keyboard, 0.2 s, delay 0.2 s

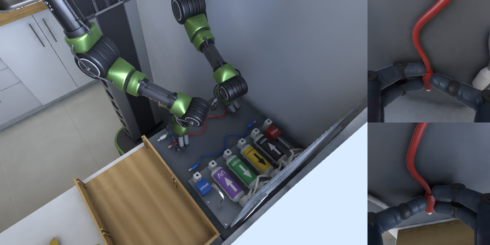R -69 805 432, -20 95 -25, 58 -9 -81, 5, tips 0 -10 126, 12 12 130, -12 13 131. L 167 805 612, 29 95 13, -63 9 77, 5, tips 0 10 127, 12 -11 131, -12 -12 132. Base. Camera 808, -3 83 55, 100 4 0

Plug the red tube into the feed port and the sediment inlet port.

R> d4 r25 i1 e2 l7 x5 L> d1 r23 s2 k8 q6 l1 x5
